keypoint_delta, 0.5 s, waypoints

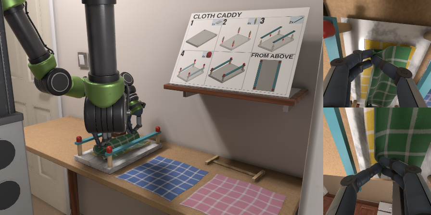R -261 425 1088, -19 97 14, 78 24 -58, 0, tips 0 1 142, 12 13 145, -12 15 145. L -130 428 1237, -5 100 3, 81 6 -59, 0, tips 0 -3 142, 12 -16 145, -12 -16 146. Base. Camera 501, 0 24 97, 100 -1 0

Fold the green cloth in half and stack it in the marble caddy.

R497503501497498503504501498t500497500i500496499m500497500 L498502502499501502499501502t500505500i500505499m500505498 B500500500
